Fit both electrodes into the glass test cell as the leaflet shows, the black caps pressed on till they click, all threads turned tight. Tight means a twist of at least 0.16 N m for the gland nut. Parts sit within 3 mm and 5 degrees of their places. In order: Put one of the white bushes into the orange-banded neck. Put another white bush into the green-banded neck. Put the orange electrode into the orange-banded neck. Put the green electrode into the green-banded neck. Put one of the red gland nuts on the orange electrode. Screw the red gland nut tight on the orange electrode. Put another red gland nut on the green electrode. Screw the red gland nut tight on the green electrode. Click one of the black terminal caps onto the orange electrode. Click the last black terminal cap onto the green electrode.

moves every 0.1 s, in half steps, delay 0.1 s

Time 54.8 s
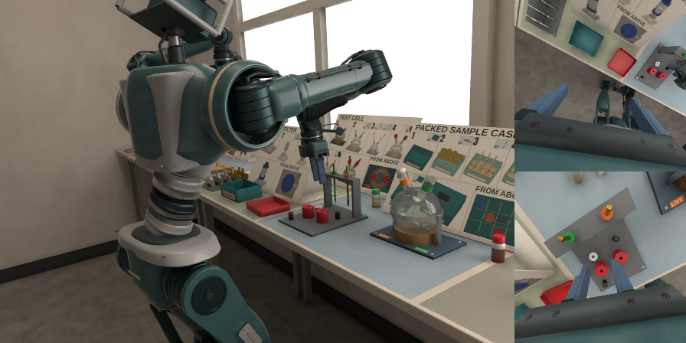C513 R545587555512599500521498402038e568504491 L477519594500600500573500431110e406483605

R493578514
R501552506
R504524501
hold
hold
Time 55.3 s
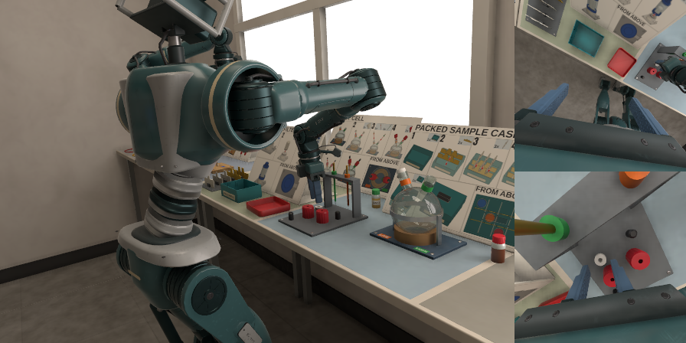C513 R545596557512599502520500402038e567511494 L477519594500600500573500431110e406483605

hold
hold
R504514499
R506528501
R508536500
R506532501502500498500
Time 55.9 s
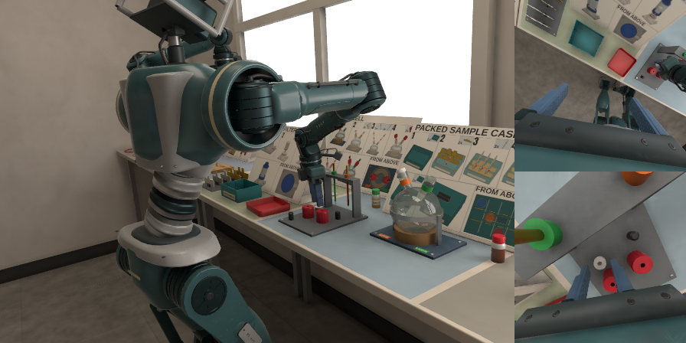C513 R546602557512599502520500402038e567514494 L477519594500600500573500431110e406483605

R502520500
R500508500500500500500
R500500500
R500500500500500500462
hold
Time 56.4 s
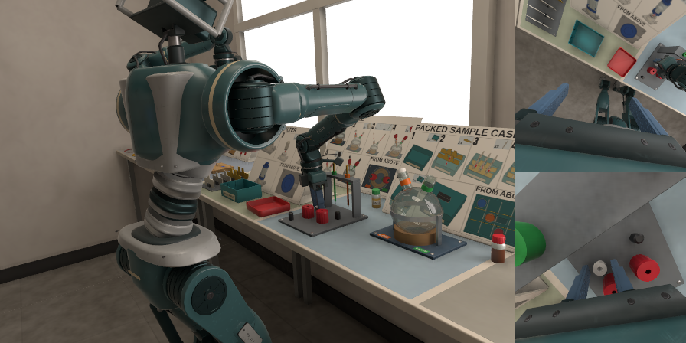C513 R546604557512599502520500402037e567516494 L477519594500600500573500431110e406483605

hold
hold
hold
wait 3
R500484500
R500462500
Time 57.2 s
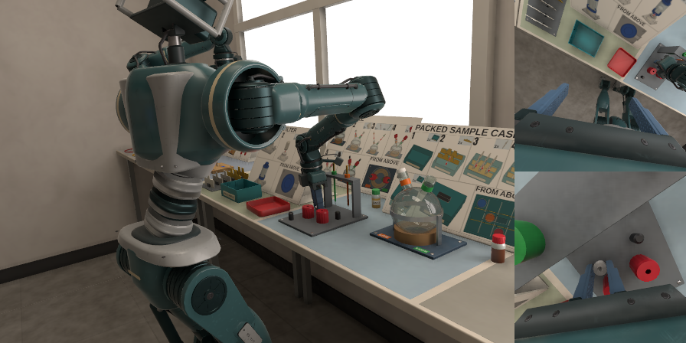C513 R546604557512599502520500402023e567515494 L477519594500600500573500431110e406483605

R500432500
R500410500
R505396497
R510394491500500502500
R518398481502500502500e513442458
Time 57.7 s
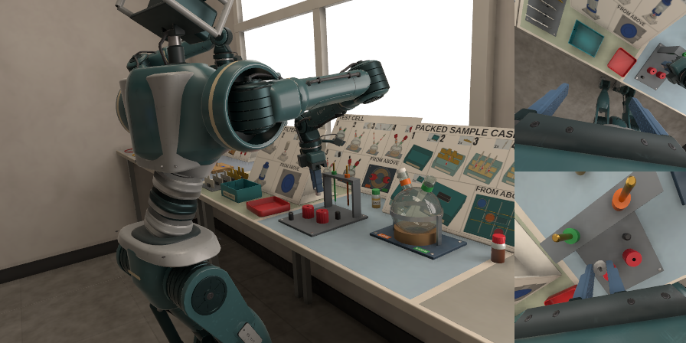C513 R546583556512599503520500402023e570503489 L477519594500600500573500431110e406483605

R528404469505500503500e517444441
R540416452505502505500
R550432439508502506500
R560450429510502506500
R565466424510502506500
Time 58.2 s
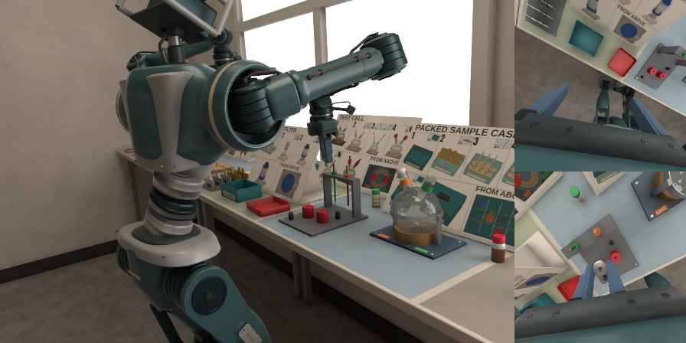C513 R556561545508599509519507402023e576493467 L477519594500600500573500431110e406483605

R566478421510502506500
R568486419510502506500
R568490419510502506500e495516390
R568490419510502508500
R568488419510502508500
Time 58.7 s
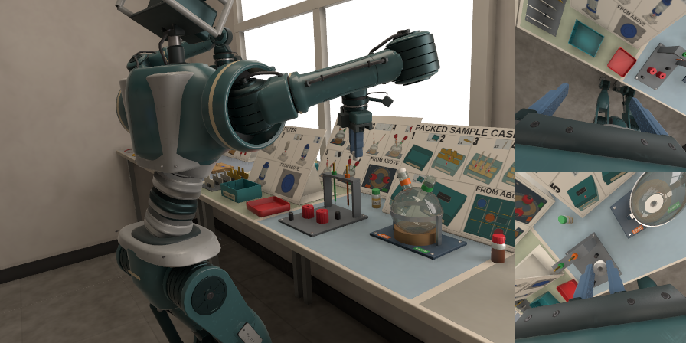C513 R574556524502598518517518403023e577498436 L477519594500600500573500431110e406483605

R568488419510502506500
R570488418510502506500
R568488419508502506500
R568488419508504508500
R568488419510504508500
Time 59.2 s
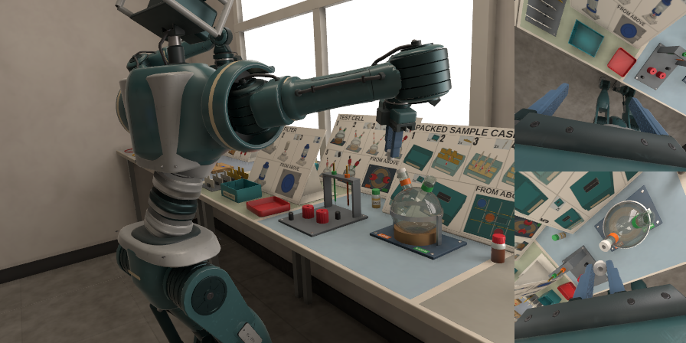C513 R591552503495596527514528405023e570505415 L477519594500600500573500431110e406483605

R568488419510502506500
R566492421510502506500
R554516439510502506500
R536540461507502505500
R515548486503500503500
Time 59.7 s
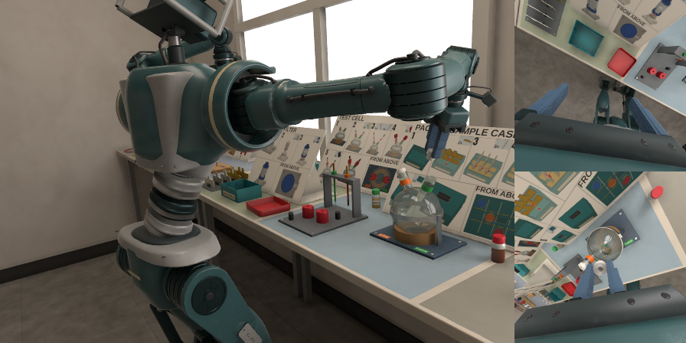C513 R607553485490592537509538408023e565509406 L477519594500600500573500431110e406483605

R501538504
R496522509
R497508505
hold
hold
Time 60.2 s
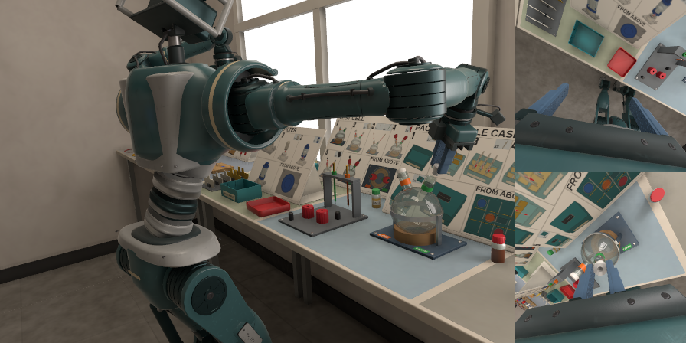C513 R608559485489592537509538408023e565510407 L477519594500600500573500431110e406483605

hold
R497506505502500500500
R492512510
R491518512e501494506
R492518512
R494516510
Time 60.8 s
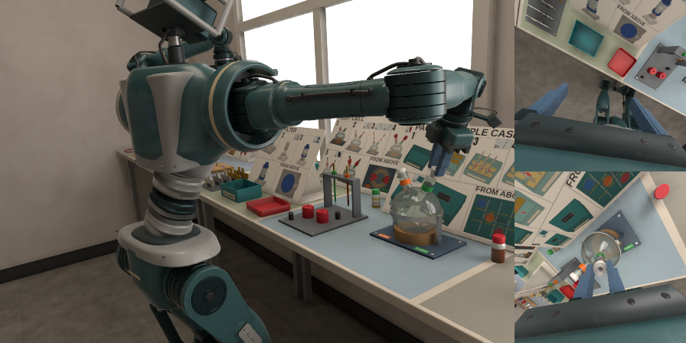C513 R607562487489592538509539408023e566509407 L477519594500600500573500431110e406483605

R495518507
R495516507
R497512505
hold
R498504502
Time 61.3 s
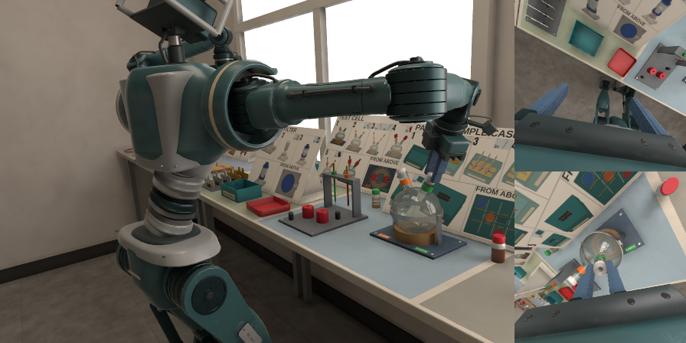C513 R606565488489592538509539408023e566510407 L477519594500600500573500431110e406483605

hold
hold
R498504502500500500512
hold
hold
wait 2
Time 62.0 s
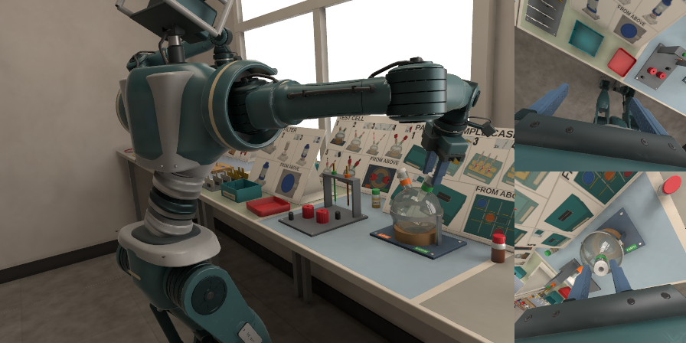C513 R606566488489592538509539408035e566510408 L477519594500600500573500431110e406483605

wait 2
R505486493
R505472493498500500495
R493458514496500499500
R476458540491500498500
R462466568487500497500
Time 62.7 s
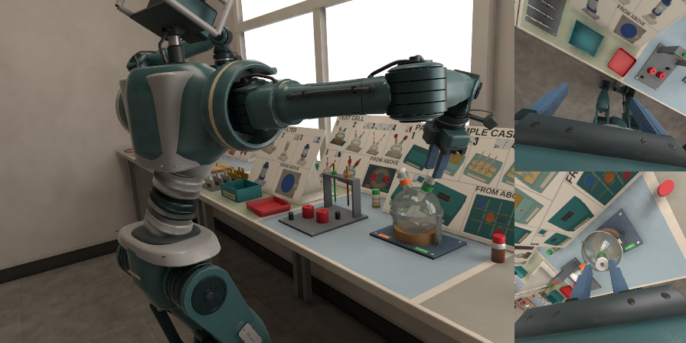C513 R605560490489593536509537408030e567508409 L477519594500600500573500431110e406483605

R453478582485498495500
R447486592487498495500e535470574
R447486592487498495500e533466581
R449486590487500495500e528464588
R447488590485500497500e524466595
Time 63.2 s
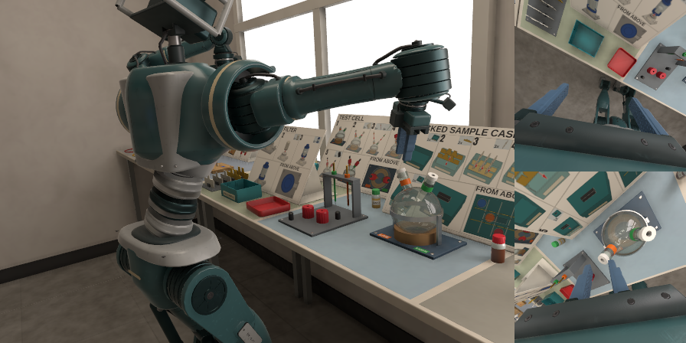C513 R592554511493597523512524404030e575500428 L477519594500600500573500431110e406483605

R447488590485498497500e517466603
R447486590485498497500
R449486590487498495500
R449488590487500495500
R448500588487500495500
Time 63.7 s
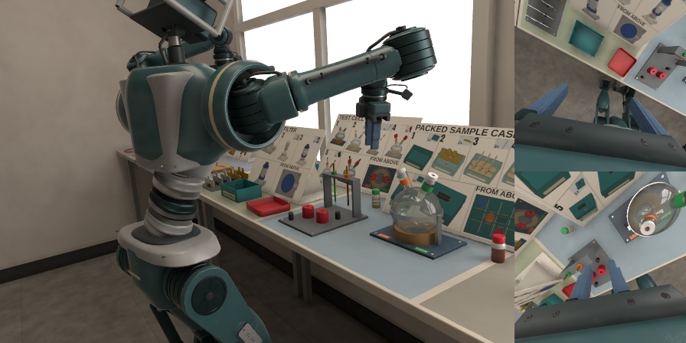C513 R578551534497599510513510401030e577493457 L477519594500600500573500431110e406483605

R451516583487498497500
R463548564489498498500e483508586
R476572540
R489570517498500498500
R497550505
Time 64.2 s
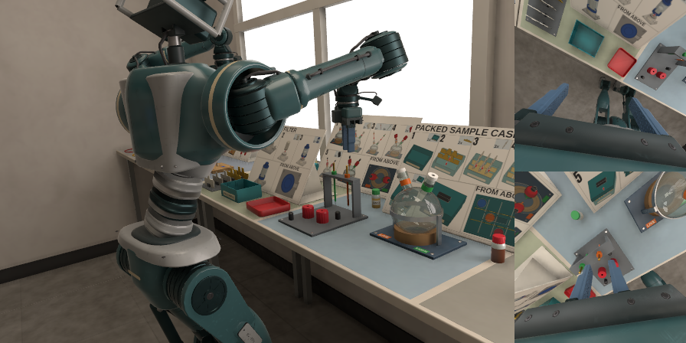C513 R568563551500600500514500401030e574496477 L477519594500600500573500431110e406483605

R500524500
hold
hold
hold
hold
R498510498
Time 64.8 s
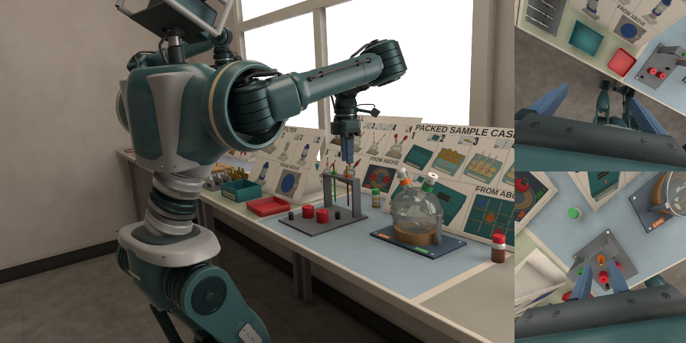C513 R568566551500600500514500401030e574497477 L477519594500600500573500431110e406483605

R498524498
R497540497
R498548498
R496544499
R498532500
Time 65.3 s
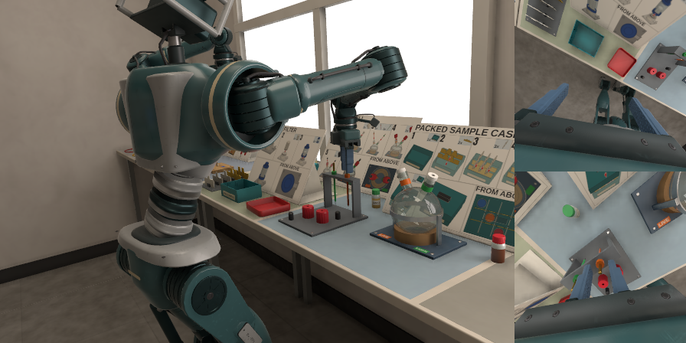C513 R568576551500600500514500401030e574502478 L477519594500600500573500431110e406483605

R500516500
hold
R500500500
R500500500500500502470
hold
R500500500500500500500
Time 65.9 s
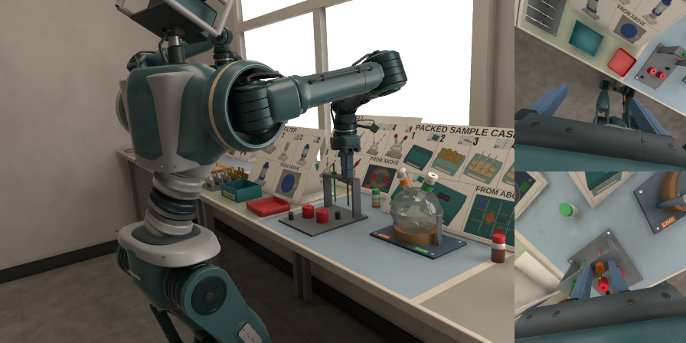C513 R568577551500600500514500401017e574503478 L477519594500600500573500431110e406483605

hold
hold
hold
R500484500
R500464500
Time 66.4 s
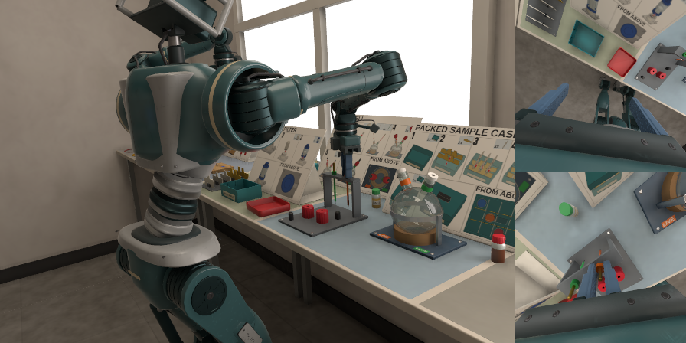C513 R568576551500600500514500401015e574502478 L477519594500600500573500431110e406483605

R502436500
R502418502
R502408500e492450492
R502408498
R506406490495500497500
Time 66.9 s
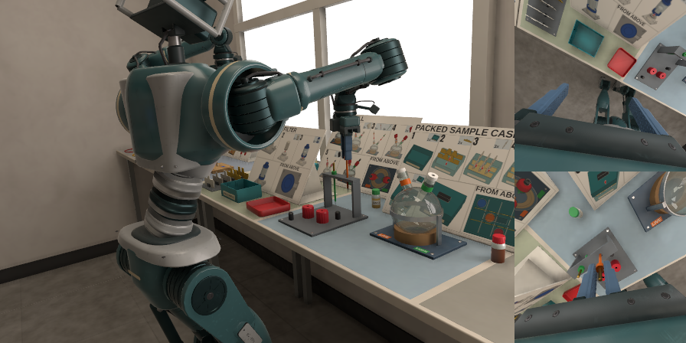C513 R568556550500600500514500401015e573492476 L477519594500600500573500431110e406483605

R515410478490500494500
R532426450481500490500
R548446421474500483500
R554456406467500481500
R554460406466500479500
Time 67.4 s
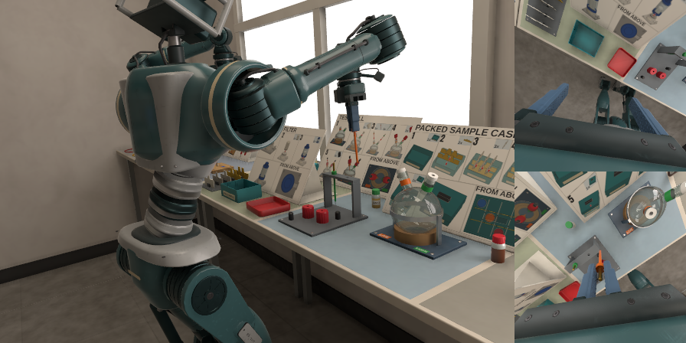C513 R575539538509599486513485402015e572483470 L477519594500600500573500431110e406483605

R553470408467500481500e495474468
R550482415472500484500e497480468
R534504441481500490500
R518524469
R506524490
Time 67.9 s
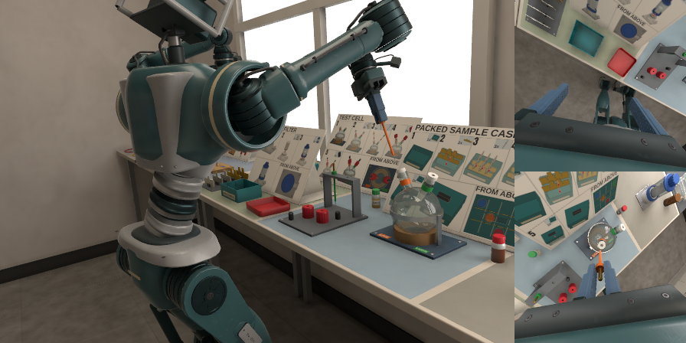C513 R587535518522591464509462408015e572480463 L477519594500600500573500431110e406483605

hold
R500500500
hold
hold
R502506498500500498500
R503514495
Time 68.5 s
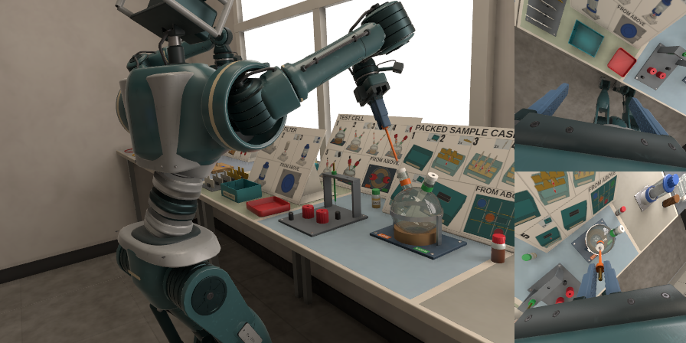C513 R587537518522591464509462408015e572481462 L477519594500600500573500431110e406483605

R505522493
R506526490
R506528490
R506530488
R509540484
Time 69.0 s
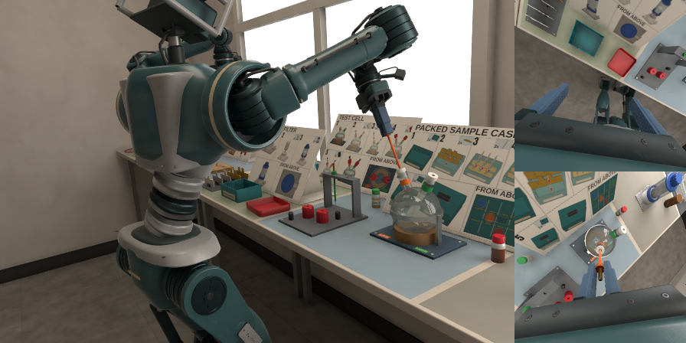C513 R588543516522591464509461408015e574484461 L477519594500600500573500431110e406483605

R514552478
R515560476
R513558476
R512554479
R510546481
